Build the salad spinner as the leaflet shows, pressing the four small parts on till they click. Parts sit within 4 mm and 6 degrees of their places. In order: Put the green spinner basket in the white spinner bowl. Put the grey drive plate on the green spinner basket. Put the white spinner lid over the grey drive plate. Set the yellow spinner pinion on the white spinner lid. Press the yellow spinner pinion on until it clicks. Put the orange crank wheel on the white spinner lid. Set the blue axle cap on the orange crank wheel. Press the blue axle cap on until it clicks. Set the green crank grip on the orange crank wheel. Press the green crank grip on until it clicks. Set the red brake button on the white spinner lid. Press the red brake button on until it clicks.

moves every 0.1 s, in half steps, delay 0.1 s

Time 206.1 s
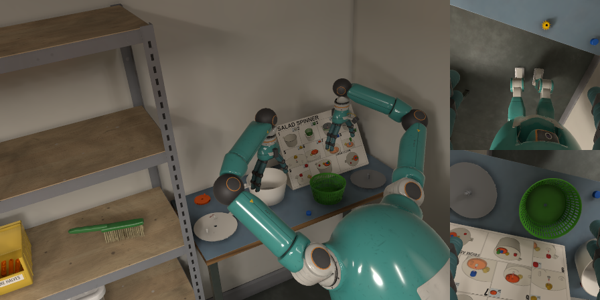C528 R596721663499600500421499439126t500425646i512574647m488574647e657693633 L515710588500600500579500562126t500575645i512426647m488426647e480677527

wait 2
R497500499 B501501498
R495500498500498500500 B502502495
R490500499500496500500 B503503492
R489500497500496500500 B504503490
R489500497500496500500 B505504488
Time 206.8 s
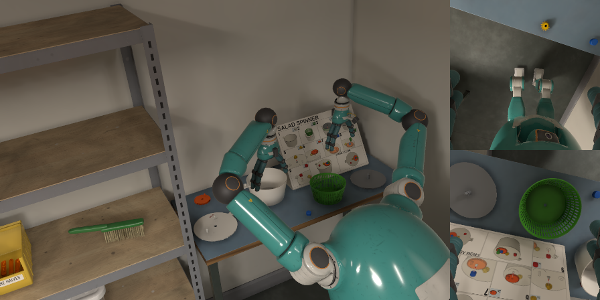C528 R596721662499600500421499439126t500425646i512574647m488574647e657692632 L515710589500600500580500560126t500575645i512426647m488426647e479677530

R486502496500494500500 B506505485
R484500495500492500500 B507506483
R481500495500492500500 B508506482
R479500496500492500500 B508507481
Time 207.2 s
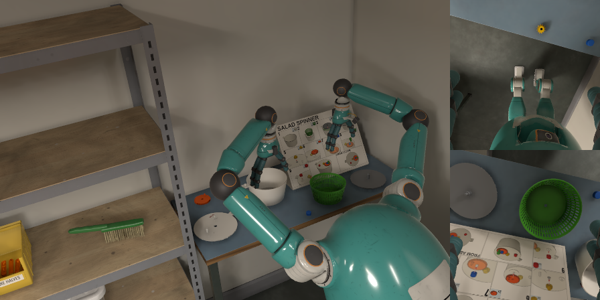C528 R596721662499600500421500438126t500425646i512574647m488574647e657691631 L515710594500600500582500557126t500575645i512426647m488426647e476677536

R479500496500492500500 B509507479
R478500494500492500500 B509508478
R478500494500492500500 B510508477
R478500494500490500500 B510508476
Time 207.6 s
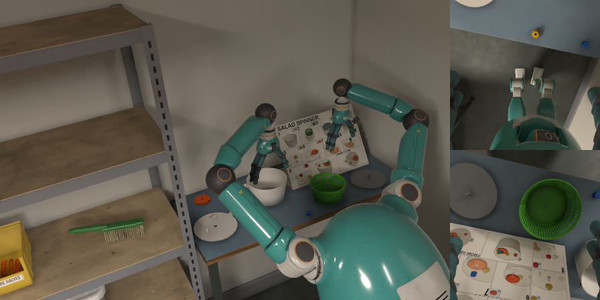C528 R596721662499600500421500439126t500425646i512574647m488574647e656690629 L516710600500600500586500551126t500575645i512426647m488426647e473677545

R478500494500490500500 B510508476
R478502494498492501500 B510508476
R477500492498492501500 B510508477
R476500495500490500500 B509508477
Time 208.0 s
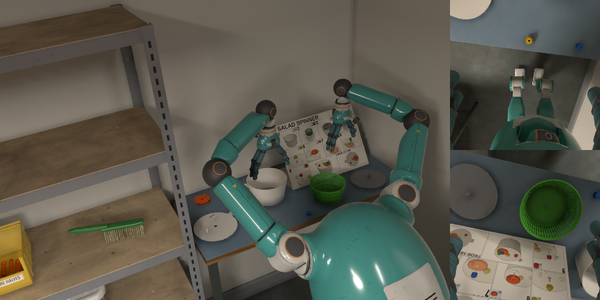C528 R597721662499600500421499439126t500425646i512574647m488574647e656689626 L517710606500600500589500545126t500575645i512426647m488426647e470677555

R478500494500490500500 B509508478
R480500493500492500500 B509507479
R481500495500492500500e488490500 B509507480
R485500497500492500500 B508506482
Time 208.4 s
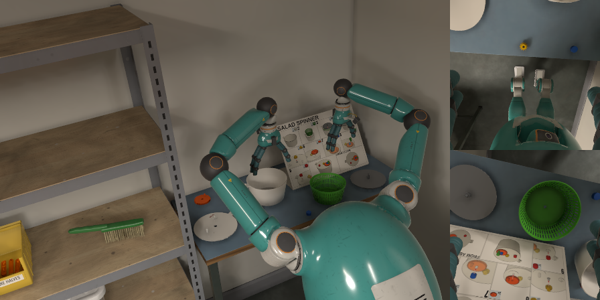C528 R597721662499600500421499439126t500425646i512574647m488574647e656688624 L518710612500600500592500539126t500575645i512426647m488426647e469677564

R485500494500494500500 B507506484
R485500494500496500500 B506505485
R487500498500496500500 B505504487
R490500499500496500500 B504503490
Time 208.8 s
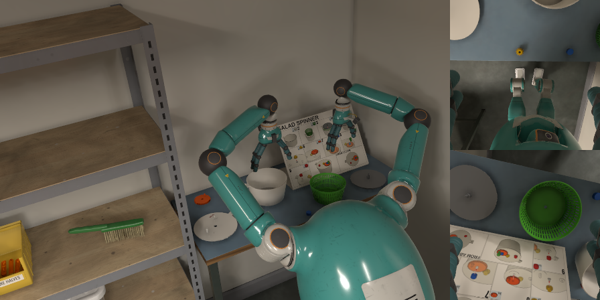C528 R597721662500600500421500439126t500425646i512574647m488574647e655687623 L519710617500600500594500534126t500575645i512426647m488426647e468677570

R495500498500496500500 B503503492
R496500498 B502502495
R496500498 B501501497
hold
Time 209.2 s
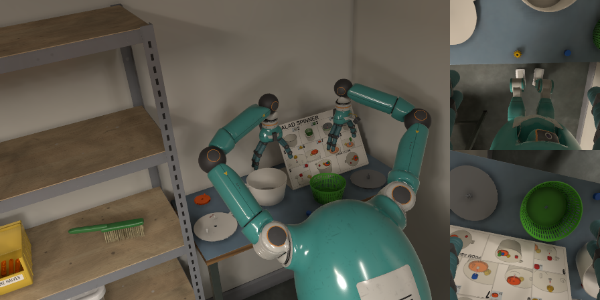C528 R597721662500600500421500439126t500425646i512574647m488574647e655687622 L520710619500600500595500533126t500575645i512426647m488426647e467677573

hold
hold
hold
R502518495500512500500t500508500i500492500m500492500 L512516514500506500500t500492500i500508500m500509500
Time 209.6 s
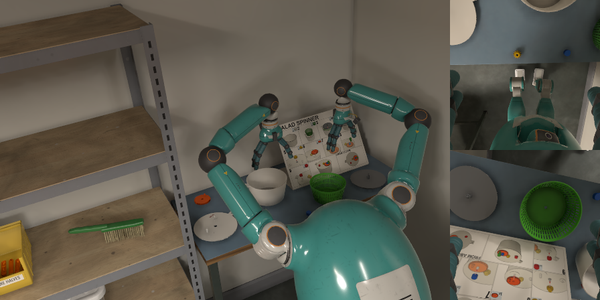C528 R597721661500600500421500439126t500425646i512574647m488574647e655687622 L520710619500600500595500532126t500575645i512426647m488426647e467677573

R504538491500526500500t500512500i500488500m500488500e518522504 L528534530500512500500t500488500i500512500m500512500
R508560486500542500500t500511500i500489500m500489500 L547554547500518500500t500489500i500511500m500511500
R510578481500556500500t500509499i500490499m500490499 L558568557500522500500t500491500i500511500m500511500
R511588475500562500500t500507500i500489500m500489500 L561578564500526500500t500493500i500511500m500511500
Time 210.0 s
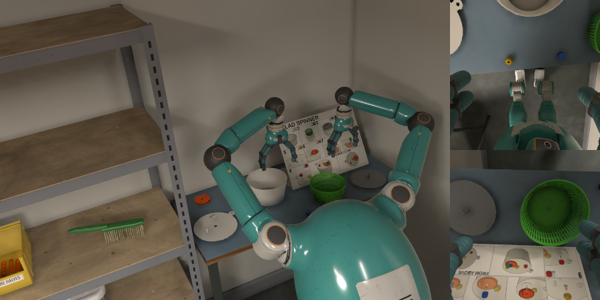C528 R598733658500600500406500465105t500438646i512560647m488560647e661692622 L529721628500600500598500521105t500562646i512440647m488440647e474682582

R511590475500562500500t500506500i500489500m500489500e533538497 L562580566500526500500t500494500i500511500m500511500
R510590476500562500500t500506500i500488500m500488500e529536498 L565580567500526500500t500494500i500511500m500511500
R509586479500560500500t500507500i500489500m500489500e523528496 L565578567502526499500t500494500i500511500m500511500
R508568482498548501500t500507500i500489500m500489500e516518496 L565578567502526499500t500493500i500511500m500511500
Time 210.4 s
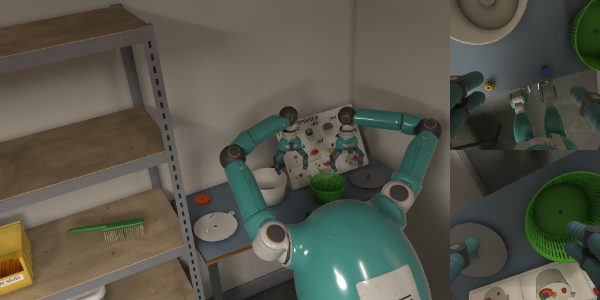C528 R600752653500600501400500509083t500446646i512546647m488546647e667699621 L543738642500600499600500501084t500554646i512453647m488454647e487691594

R505548488498532501500t500508500i500488500m500488500e511510496 L564576565502526499500t500492500i500511500m500511500
R502526495500516500500t500509500i500488500m500488500 L564576565502526499500t500491500i500512500m500512500
R501508497t500509500i500488500m500488500 L561570564502524499500t500491500i500512500m500512500
Rt500509500i500495500m500495500 L549554550502520499500t500491500i500511500m500511500
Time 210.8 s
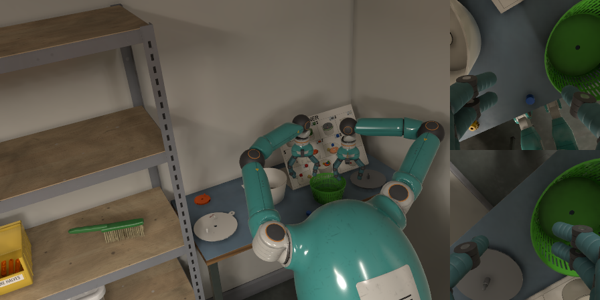C528 R601759652500600500403500524059t500456646i512532647m488532647e668700621 L556754656500600499598500482061t500544646i512467647m488467647e505703603

Rt500510500i500494500m500494500 L536536535503514501500t500491500i500506500m500506500
Rt500512500 L517518518503508501500t500489500i500504500m500504500
Rt500508500i500499500m500499500 L506506506t500488500
Rt500511498i500490498m500490498 Lt500490498i500509498m500509498
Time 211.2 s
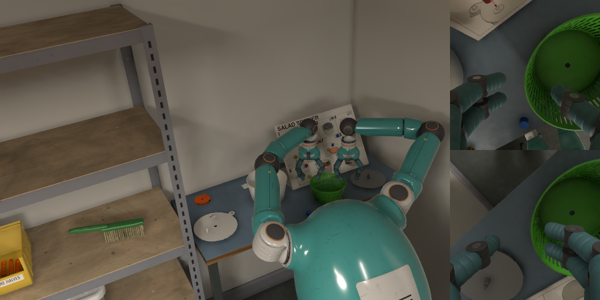C528 R601758652500600500403500524042t500468646i512528647m488528647e668700621 L561759661500600500597500475042t500532646i512473647m488474647e514707604

Rt500504500i500499500m500499500 Lt500497500i500501500m500500499
Rt500511497i500491498m500491498 Lt500498500i500499500m500499500
Rt500500501i500503500m500503500
L501498502t500499500
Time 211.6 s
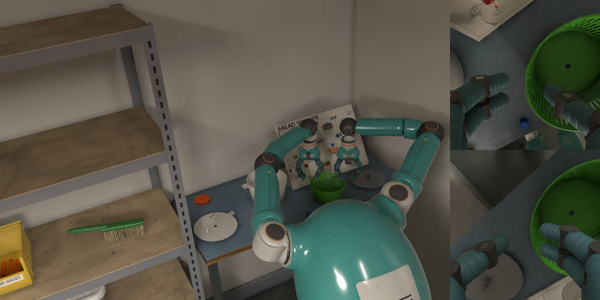C528 R601758652500600500403500524027t500477644i512521646m488521646e668700621 L561759661500600500597500475035t500527646i512475647m488475646e513707604

Rt500496501 Lm500499500
Ri500502501m500502501 L500498500
Rt500499500
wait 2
R498524501 L496524500
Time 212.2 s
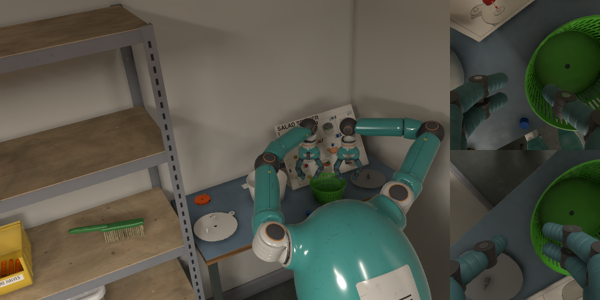C528 R601758652500600500403500524036t500473646i512526647m488526647e668700621 L561758661500600500597500475036t500527646i512474647m488474646e514707604

R498546504 L493546499
R501552502 L491552500
R504542500 L492544502
R511526496 L488526502
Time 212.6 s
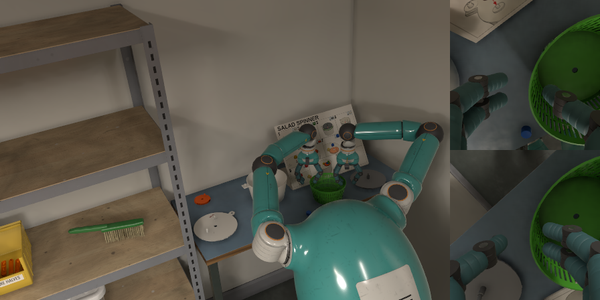C528 R601767652500600500403500524036t500473646i512526647m488526647e668703622 L560767661500600500597500475036t500527646i512474647m488474646e510712605

R516508496 L484508504
R512484498 L488482502
R502460499 L489460501
R483434503i500498499 L478434506
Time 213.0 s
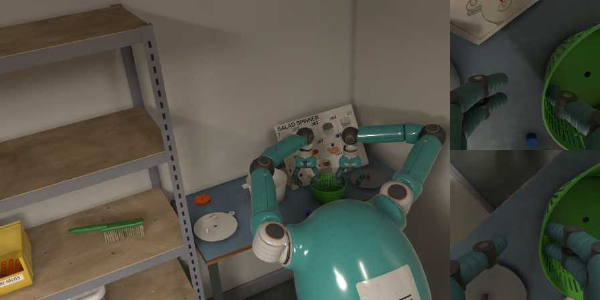C528 R603767652500600500403500524038t500473646i512528647m488528647e670703620 L557767662500600500597500475039t500530646i512474647m488474646e509710605

R463416507e466466512 L460416506t500496499
R439416509i500497499m500497499 L435412511
R420422513i500496499 L417418515t500495499
R405434515m500496499 L401430517
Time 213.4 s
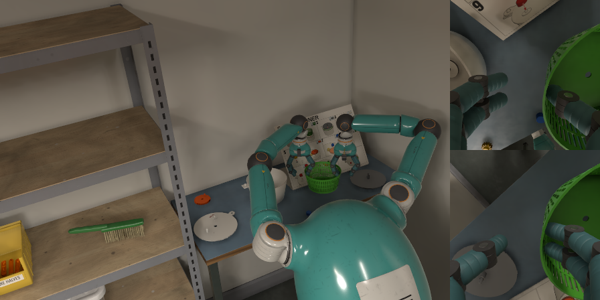C528 R593750653500600500403500524038t500473646i512528647m488528647e659695625 L548750664500600501597500475039t500530646i512474647m488474646e504703603

R397444517m500496499 L395444518t500494498
R392456517i500495499e394466528 L389456519
R388468517e390470521 L385466519t500493498
R386482518i500494499m500495499e386482518 L382478518
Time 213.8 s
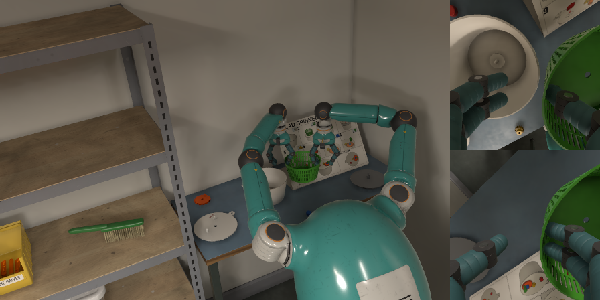C528 R571738657500600500403500524038t500473646i512528647m488528647e637688631 L526739667501600500597500475038t500529646i512474647m488474646e496700600

R386496518e385494517 L380492519
R391512518e390506512 L386508518t500493499
R401526517i500493499e401514508 L397524517
R431542512m500494499 L425540513
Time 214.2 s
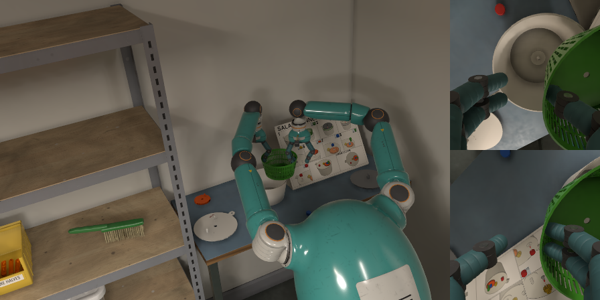C528 R547738661500600500403500524037t500473646i512528647m488527647e613689634 L502738671501600500597499475037t500528646i512474647m488474646e491702600

R461554508m500494498 L457552508t500492498
R488578502i500493498 L481576504
R500596500i500493498 L492594502
R505588502e512532516 L496588500
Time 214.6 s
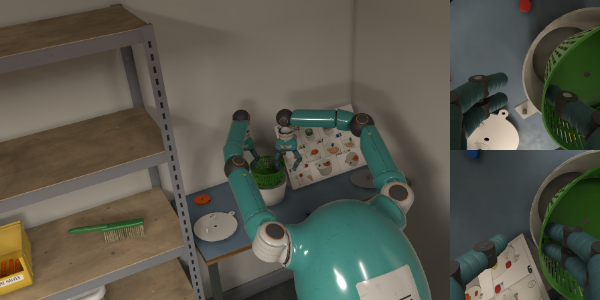C528 R539751662500600500403500524036t500473646i512527647m488526646e609695637 L494751672500600500597500475037t500528646i512474647m488474646e482709600

R505566502i500493498e508520509 L496564500t500492498
R504536500 L497534499
R506516499m500495499
Lt500491498
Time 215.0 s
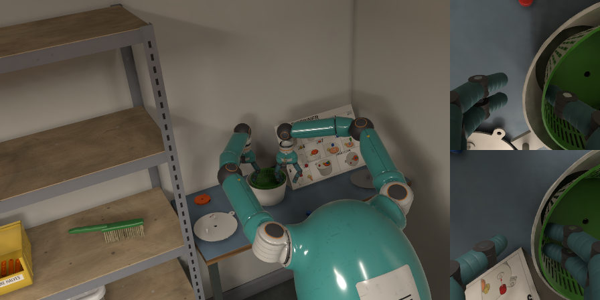C528 R539762662500600500403500524036t500473646i512526646m488526646e609698638 L494762672500600500597500475037t500528646i512474647m488474646e478712600

hold
R503504501
R498508501i500492499 L489504501
R492512502 L483508503
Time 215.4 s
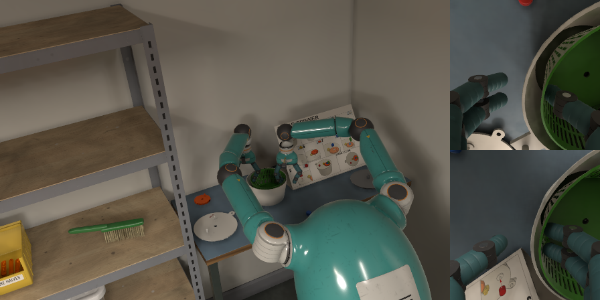C528 R538762662500600500403500524036t500473646i512527647m488526646e609698638 L494762672500600500597500475036t500527646i512474647m488474646e478712600

R494516501 L485514502e498498501
R500518500i500492498m500495500 L492516502e499502503
R507518501 L497516502e499504503
R507518501 L497514502e498506504
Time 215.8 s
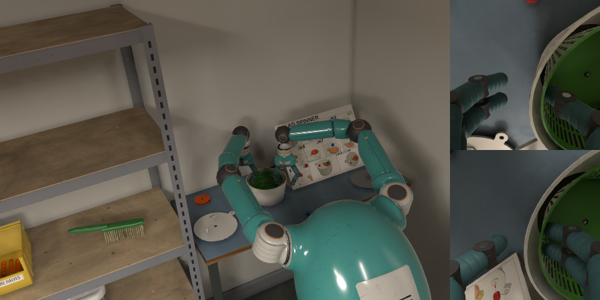C528 R537765662500600500403499524036t500473646i512526647m488526647e607700639 L492765673501600500597500475036t500527646i512474647m488474646e478713599

R507516501m500495499 L496512500t500491497
L496504500
hold
hold
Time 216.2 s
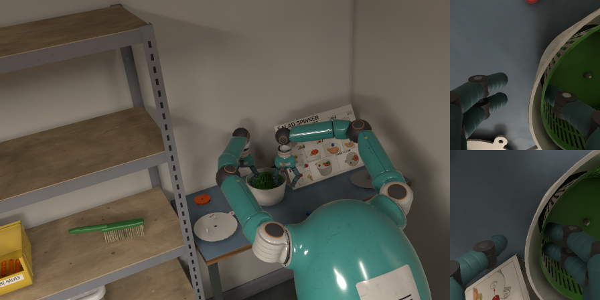C528 R537766662500600500403500524036t500473646i512527647m488526647e607700639 L492767673500600500597500475036t500527645i512474647m488474646e477714599

R499504503t500496500i500495498m500498499 L503500501t500495498i500495500m500495500
R493504504t500491500i500501498m500505499 L508500498t500501499i500491500m500491500
R490500503i500503499m500507499 L512496498t500503499
R489490501i500506500m500508500 L512490498t500506500
R494474501i500507501 L511474499t500507501m500498500
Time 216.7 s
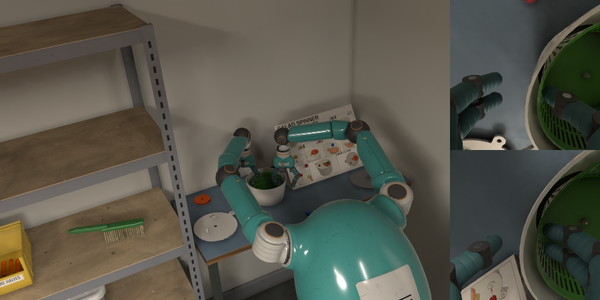C528 R535766663500600500403500524046t500465646i512527645m488530646e605701639 L493766672500600501597500475045t500528644i512467647m488467647e477713599

R501456502t500505500i500497501m500496500 L506456499t500506501
R505440502t500510500i500496501m500495500 L507434496
R514434504500496500500t500505500 L512424489498500501500
R544454509500492500500t500505500i500496500m500495500e538476494 L532432463
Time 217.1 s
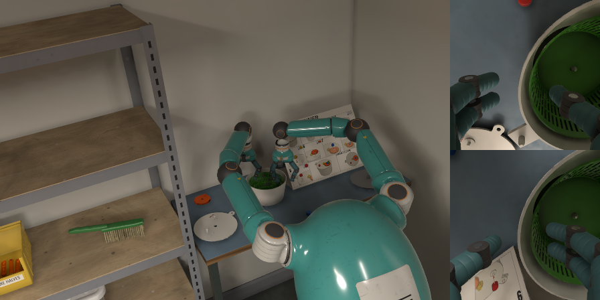C528 R536756663500600500403500524041t500471646i512527647m488529646e606697637 L495755671500600501597500475052t500535645i512466647m488466647e480707599

R576478517499488503500t500503500m500496500e572484501 L553448436
R604502522499486503500t500506499i500496499e601498505 L568462413
R619514524501484502500t500516495i500488497m500489498e613506501 L577470404
R627524525500486500500t500505499i500496500m500497500e614514495 L582480401499500498500e470464464
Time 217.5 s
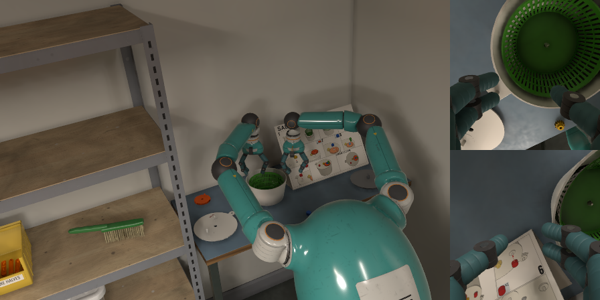C528 R553752666499600500401499515031t500476645i512523646m488525646e625695637 L507744657499600500597501475052t500535645i512466647m488466647e471698591

R627528525498488501500t500496501i500502501m500501501e609522489 L583486398
R625528526499488503500m500504501e604520480 L584486397
R622528525501486502500 L583486398
R624528524500486500500i500502500 L582486401
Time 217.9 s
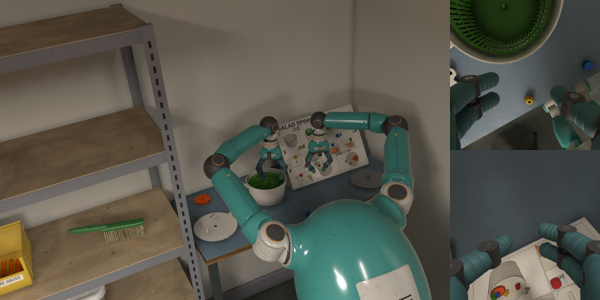C528 R580758672497600500400497505030t500476645i512522646m488523647e648700633 L524741635499600501597501475052t500535645i512466647m488466647e469692586

R625528526500488500500 L579486405e517468490
R623528527500488500500 L564488422
R622526525499488503500 L545490445
R623522527499486503500 L523494471
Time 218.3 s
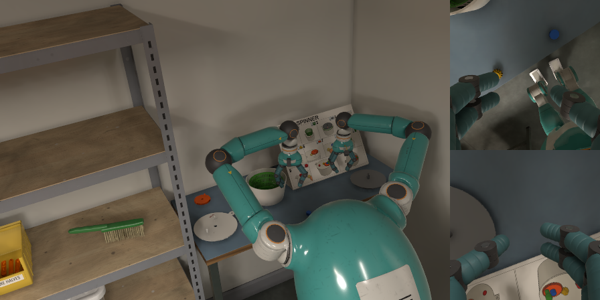C528 R607764677496600500400496495032t500475645i512524646m488524647e665706625 L539738617499600501597501475052t500535645i512466647m488466647e473686584

R618518525500486500500e550514463
R596512519500490500500e534506471
R568504514500492500500
R536502507
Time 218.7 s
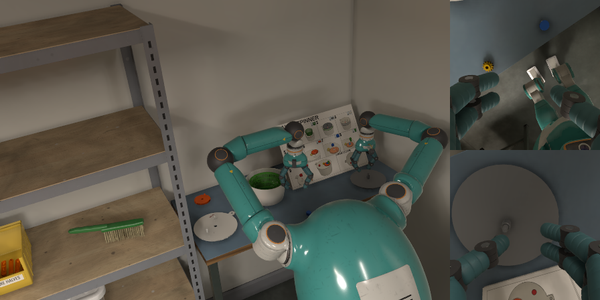C528 R630767681495600499401494487032t500475645i512524646m488524647e674708619 L541738614500600500597500475053t500535645i512466647m488466647e473685584

hold
hold
R498500501
R498502501 L501500497
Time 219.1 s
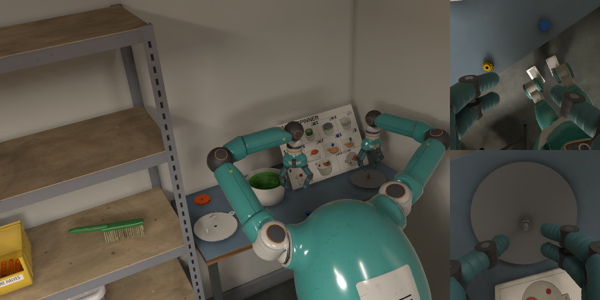C528 R633768682495600499401495485032t500475645i512524646m488524647e674708619 L541738615500600500597500475053t500535645i512466647m488466647e473686584

R499518498 L510500481
R499534494 L519500457
R501542493 L531500432
R500540496 L538500417e509492500
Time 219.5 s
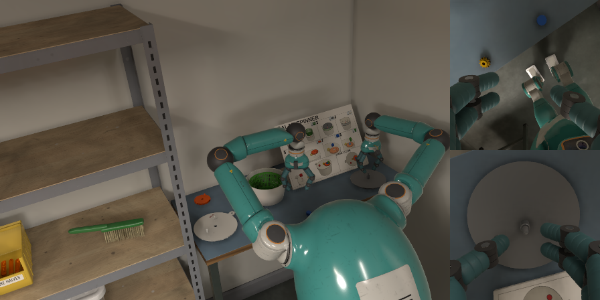C528 R632772681495600499401495486032t500475645i512524646m488524647e674709619 L543738608500600500597500475053t500535645i512466647m488466647e474684583

R499532498 L534500426e511496503
R497522499t500504500i500496500m500496500 L522500446
R499512498i500495500m500495500 L511498471
R500504500t500505500m500495500
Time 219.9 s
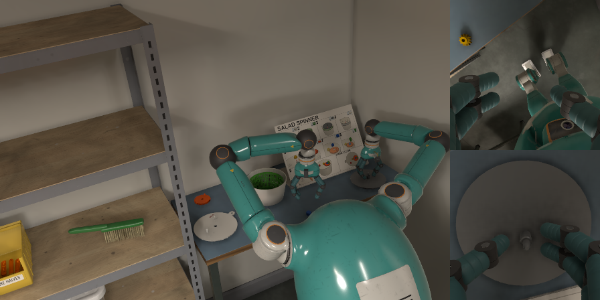C528 R632779681495600499401495486028t500477645i512522646m488522647e675711619 L549738594499600500597501475053t500535645i512466647m488466647e476682583

Rt500504500i500495500m500495500
Rt500504500i500495500m500495500
Rt500504500i500495500m500495500
Rt500504500i500495500m500495500
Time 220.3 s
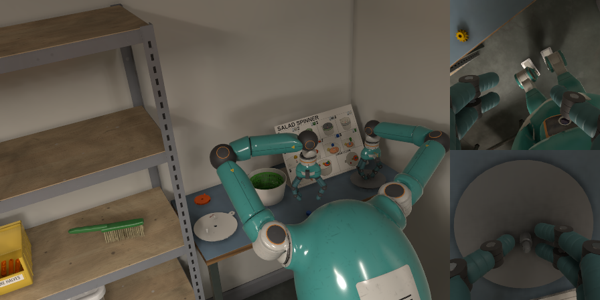C528 R632779681495600499401495486017t500482645i512516646m488516647e675711619 L550738594500600500597500475053t500535645i512466647m488466647e476682583

Rt500504500i500495500m500495500
Rt500504500i500495500m500495500
Rt500504500i500495500m500495500
Rt500504500i500495500m500495500
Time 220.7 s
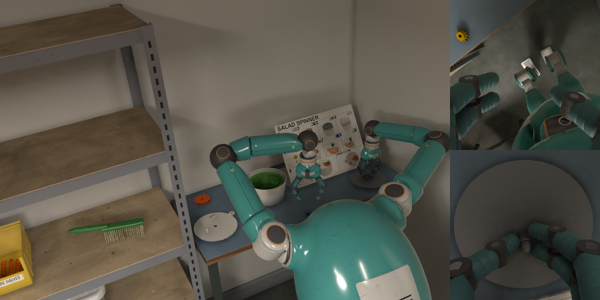C528 R632779681495600499401495486007t500487645i512511647m488511647e675711619 L550738594500600500597500475053t500535645i512466647m488466647e476682583

Rt500499500i500495500m500497500
Rt500501499i500500499m500498499
Rt500504498i500498499m500496498
R500496500t500506498
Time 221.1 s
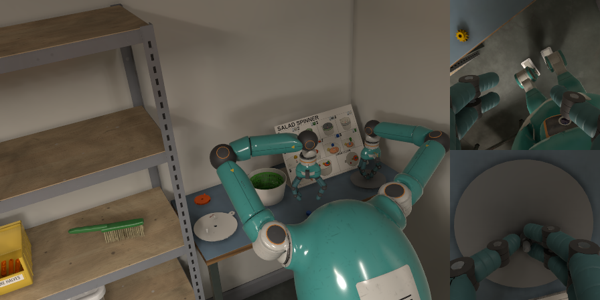C528 R632779681495600499401495486004t500487645i512507646m488509647e675711619 L550738594500600500597500475053t500535645i512466647m488466647e476682583

R495478498
R485454497t500504499
R456432495t500503499
R427418493t500502499m500497499e466472521
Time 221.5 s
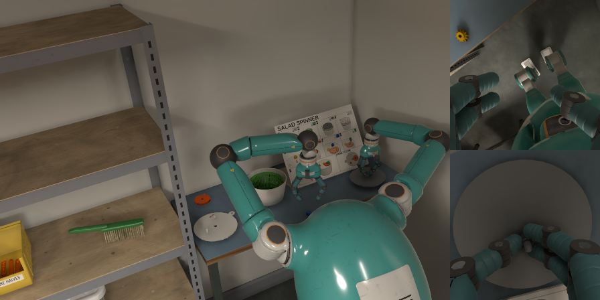C528 R630772680495600499401495486002t500489645i512507646m488509647e673709620 L550738594500600500597500475053t500535645i512466647m488466647e476682583

R406414491t500503499e453462527
R397418489i500498499m500496499
R392424488t500504499
R389428487m500496498
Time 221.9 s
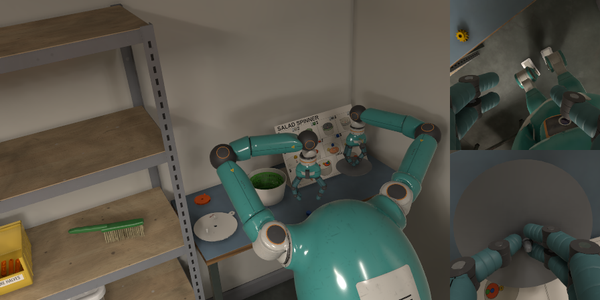C528 R610754678495600499401495486002t500489645i512507646m488509647e662702627 L549738594500600500597500475053t500535645i512466647m488466647e476682583

R386432486
R385436487e412462527
R380438487e403462523
R380442487e397464517
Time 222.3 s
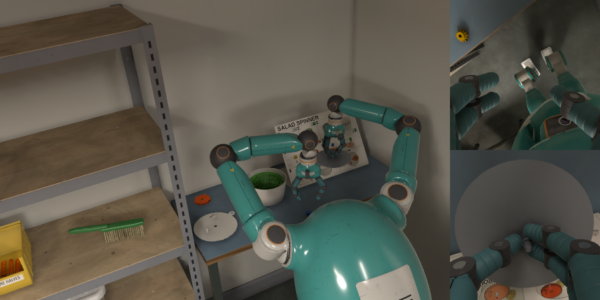C528 R585740676495600499401495486002t500489645i512506646m488509647e643694633 L550738594500600500597500475053t500535645i512466647m488466647e476682583

R378450486
R378454486
R374462484
R370472486e371488490
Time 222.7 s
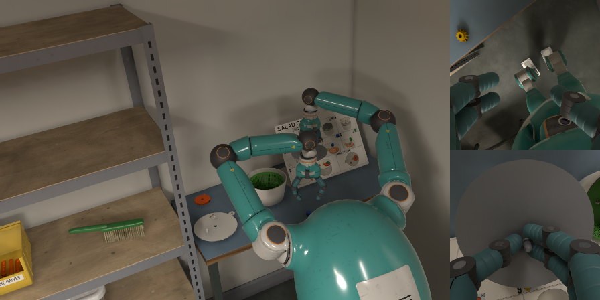C528 R559729673495600499401495486002t500489645i512506646m488509647e618689635 L550738594500600500597500475053t500535645i512466647m488466647e476682583

R369490487e366498482
R370508486e364514475
R382540486e382532477
R399568488
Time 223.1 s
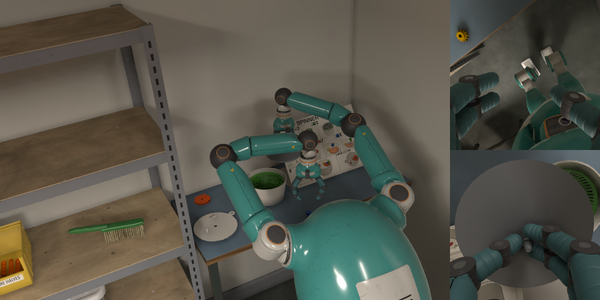C528 R531728670495600499401495485002t500489645i512506646m488509647e589692630 L549738594500600500597500475053t500535645i512466647m488466647e476682583

R432596493
R459612496
R483598498
R495572498e516522516
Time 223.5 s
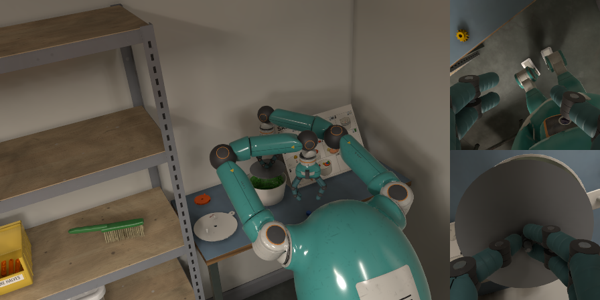C528 R517749669495600499401495486002t500489645i512506646m488509647e584703632 L550738594500600500597500475053t500535645i512466647m488466647e476682583

R500536500
R500512500
Rt500503499i500499500m500496499
hold
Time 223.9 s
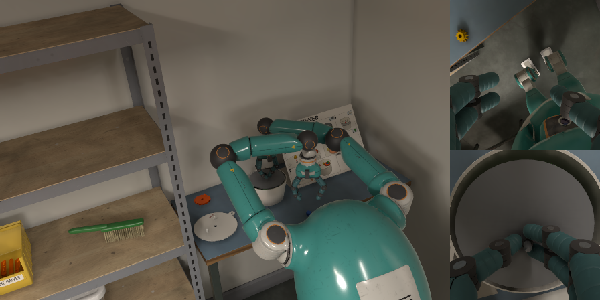C528 R517756669495600499401495486002t500489645i512506646m488509647e585704633 L550738594500600500597500475053t500535645i512466647m488466647e476682583

hold
R496504498
R495510496
R496514498
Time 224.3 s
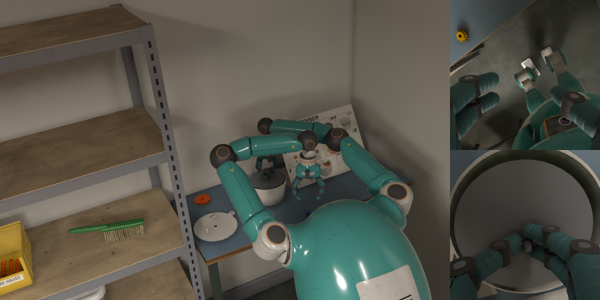C528 R516757668495600499401495486002t500489645i512507646m488509647e584704633 L550738594500600500597500475053t500535645i512466647m488466647e476682583

R500512500
R500508500
hold
hold
